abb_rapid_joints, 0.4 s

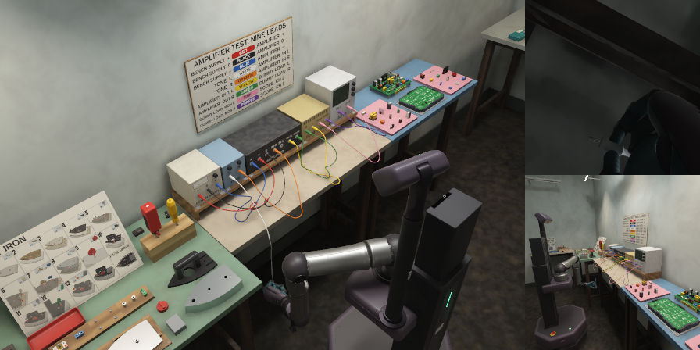R joints -61 87 -5 96 -113 76 103, 471 217 438, 68 -69 -24, 71 70 1, 0, tips 17 35 106, 19 55 108, 6 45 63, -10 43 56, -22 41 51. Torso joints 415. Base. Camera -492 981 2113, 60 -47 -65, -65 -75 -6
MoveAbsJ [-60.6,86.7,-4.9,95.7,-113.2,75.8,103.3], vmax, fine, tool0;
g_MoveTo 0.1;
Set_thumb [17.4,34.9,105.7];
Set_index [18.7,55.0,107.7];
Set_middle [6.4,45.0,62.7];
Set_ring [-9.7,42.7,55.9];
Set_little [-21.9,41.4,51.1];
Set_torso [414.7];
Set_base [0.0,0.0,0.0];

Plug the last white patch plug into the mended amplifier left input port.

MoveAbsJ [-64.8,81.1,-6.6,101.0,-106.8,66.8,112.5], vmax, fine, tool0;
g_MoveTo 0.0;
Set_thumb [18.2,41.0,102.7];
Set_index [19.7,48.8,104.0];
Set_middle [6.5,44.4,62.8];
Set_ring [-9.8,43.1,55.6];
Set_little [-21.5,41.4,51.1];
Set_torso [416.1];
Set_base [-0.1,-0.1,0.0];
